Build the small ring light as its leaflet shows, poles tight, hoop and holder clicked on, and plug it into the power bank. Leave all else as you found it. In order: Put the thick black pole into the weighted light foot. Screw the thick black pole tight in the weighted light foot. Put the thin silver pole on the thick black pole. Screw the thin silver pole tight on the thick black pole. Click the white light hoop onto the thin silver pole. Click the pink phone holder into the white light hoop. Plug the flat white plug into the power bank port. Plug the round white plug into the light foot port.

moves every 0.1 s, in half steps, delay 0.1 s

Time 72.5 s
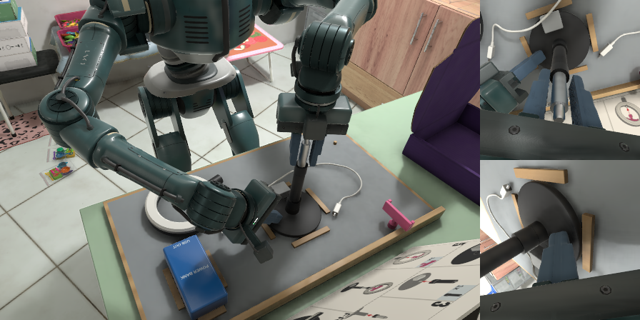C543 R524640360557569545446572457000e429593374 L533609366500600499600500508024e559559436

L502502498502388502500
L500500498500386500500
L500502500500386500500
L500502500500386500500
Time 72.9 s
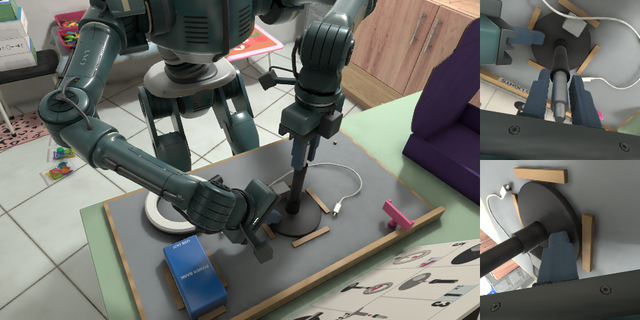C543 R524640360557569545446572457000e429593374 L533609366501600499561500579024e558556437

L502502498500386502500
L500500498500388502500
L500500498500388502500
L500502498500388500500
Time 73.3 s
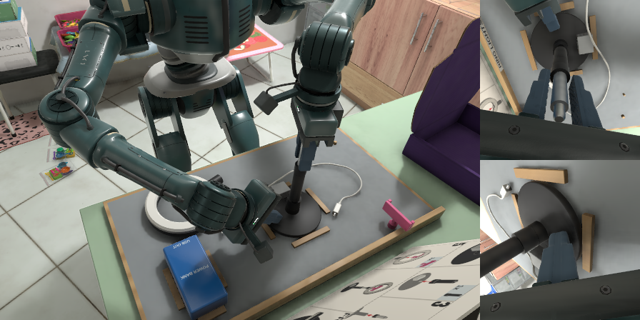C543 R524640360557569545446572457000e429593374 L533609366500600500481500598024e557554437

L500502500502392500500
L500502500502416502500
L502502498500444502500
L502502498500472500500
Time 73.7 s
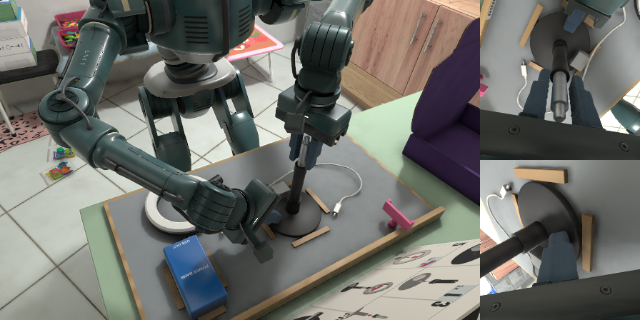C543 R524640360557569545446572457000e429593374 L533609366500600501423500563024e556553437

L500500498500490500500
hold
L500502498
L500502498500500500476
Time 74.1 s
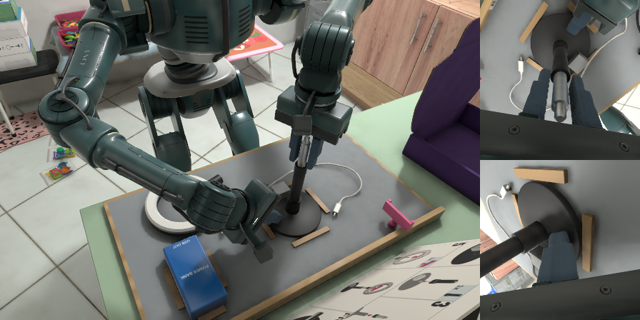C543 R524640360557569545446572457000e429593374 L533609366500600500417500556024e556553437

hold
hold
hold
L502502498500506500500
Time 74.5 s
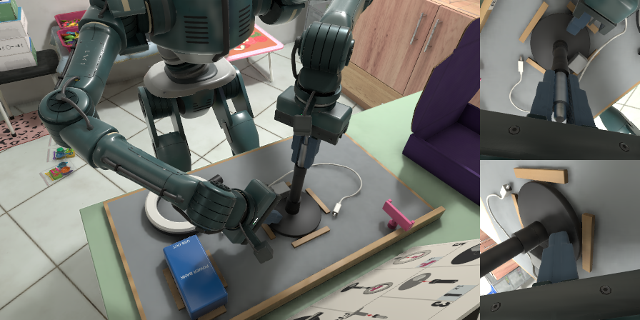C543 R524640360557569545446572457000e429593374 L533609366500600500417500556014e556553437

L502502498500528500500
L502502498500556500500
L502502498500584498500
L502502498500602498500
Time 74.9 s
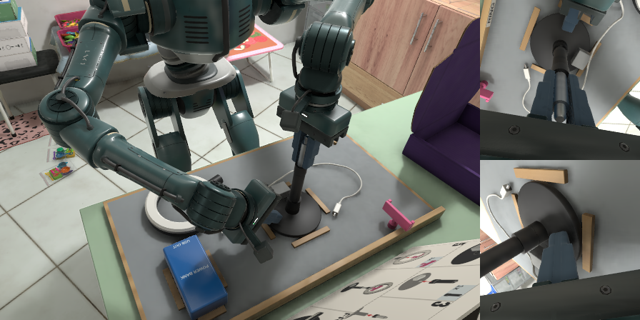C543 R524640360557569544446572457000e429593374 L533609366500600500438500578014e557553437

L502502498500610498500
L502502498500612498500
L502502498500612498500
L502502498500614498500
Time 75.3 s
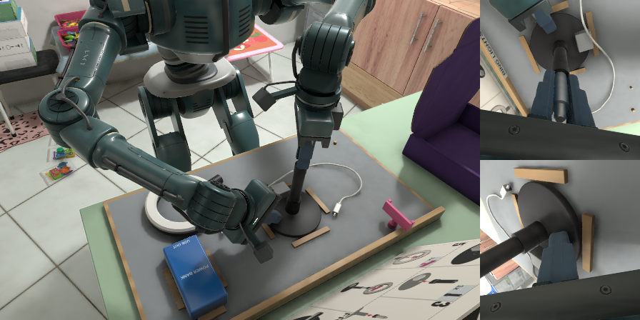C543 R524640360557569545446572457000e429593374 L533609366500600500515500599014e558555437

L502502498498614498500
L502502498498612498500
L502502498498614498500
L502502498498612498500
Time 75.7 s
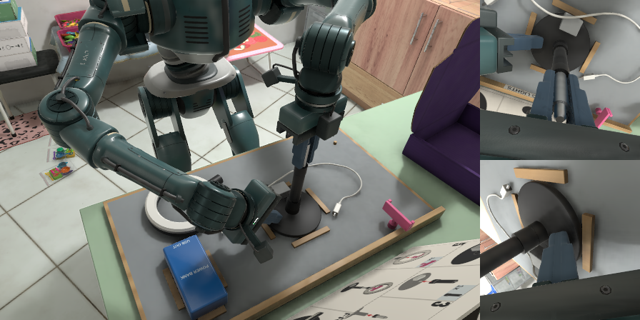C543 R524640360557569545446572457000e429593374 L533609366500600500584500555014e558558436

L502502498498612498500
L502502498498614498500
L502502498498612500500
L502502498498612500500
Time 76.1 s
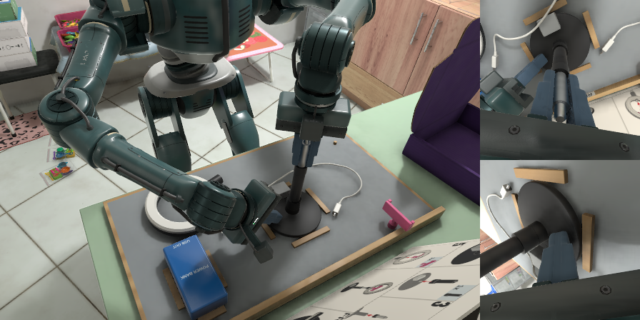C543 R524640360557569545446572457000e429593374 L532609366500600501597500474014e559559436

L502502498498612500500e504496504
L502502498498614500500
L502502498498614500500
L502502498498612500500
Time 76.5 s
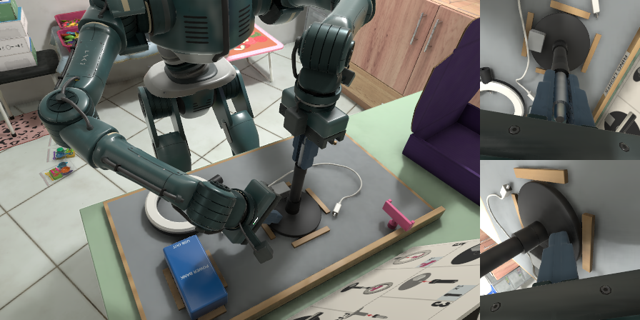C543 R524640360557569545446572457000e429593374 L532609366500600500545500411014e559560436

L502502498498612500500
L502502498498612500500
L502502498500614500500
L502502498500612500500
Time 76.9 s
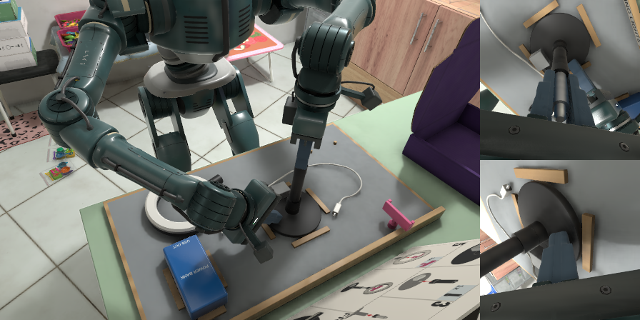C543 R524640360557569545446572457000e429593374 L532609366500600500463500407014e559561436

L502502498500612500500
L502502498500612500500
L502502498500612500500
L502502498500608500500
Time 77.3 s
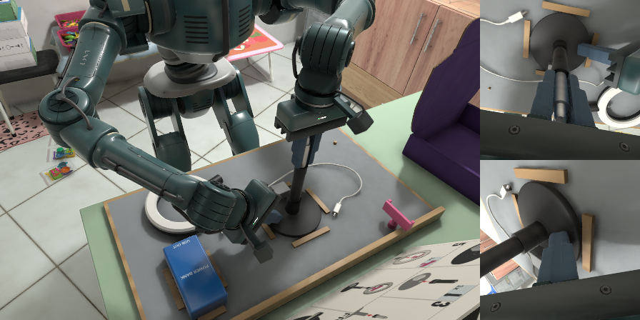C543 R524640360557569544446572457000e429593374 L532609366500600500406500465014e559562435

L502502498500584500500
L502502498500558500500
L502502498500528500500
hold
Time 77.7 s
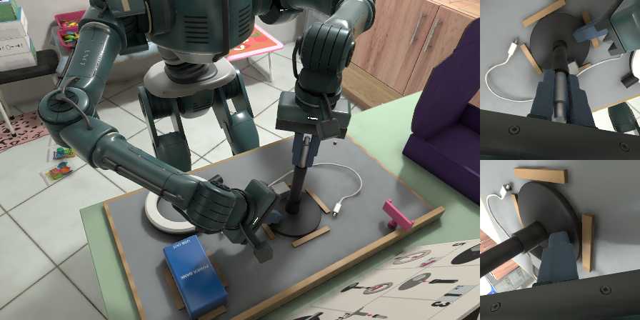C543 R524640360557569544446572457000e429593374 L533609366500600500402500518014e559563435

hold
L502502498500500500510
hold
hold
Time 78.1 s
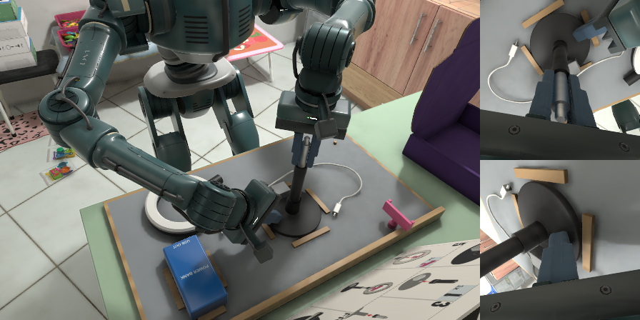C543 R524640360557569544446572457000e429593374 L533609366500600500402500522016e559563435

hold
L498502498500494500500
L498502498500472500500
L500502498500444500500
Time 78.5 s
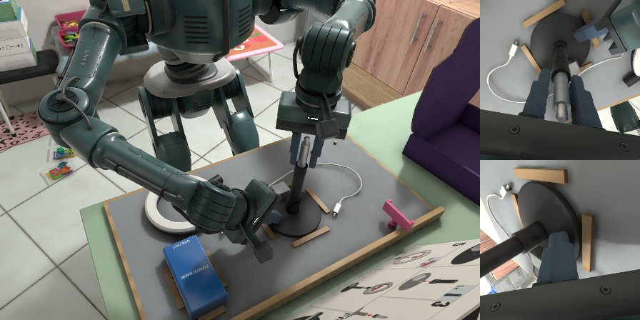C543 R524640360557569545446572457000e429593374 L533609366500600500402500517024e560563435

L500502498500416500500
L500502500500398502500
L500500500500390502500
L500500498502388502500
